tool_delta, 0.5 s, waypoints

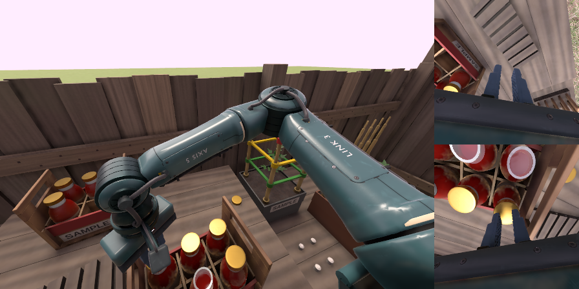R -135 361 152, 0 100 0, -55 0 -83, 20. L -429 284 128, 0 100 0, -34 0 -94, 20. Base. Camera 564, 0 50 87, 100 0 0

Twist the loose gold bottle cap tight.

R501499512500500509500 L500500500 B500500500
